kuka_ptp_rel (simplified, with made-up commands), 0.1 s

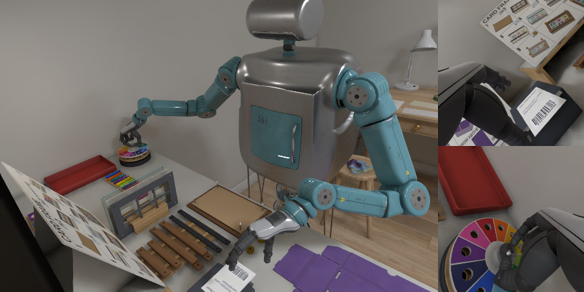R joints -12 46 40 90 28 -71 33, 318 -695 892, -1 0 -100, 51 -86 -1, 14, tips 17 26 107, 18 66 109, 7 45 65. L joints 7 32 -17 125 11 -50 23, 496 198 948, 46 -12 -88, -85 23 -48, 96, tips 15 12 123, 21 -106 124, 4 -106 125. Torso joints 344. Base. Camera 849 511 1496, -60 -66 -46, -71 70 -8

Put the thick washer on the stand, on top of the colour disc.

R: PTP_REL {A1 0.14, A2 0.01, A3 -0.16, A4 -0.25, A5 -0.03, A6 0.17, A7 -0.02}
R: GRIP(0.0)
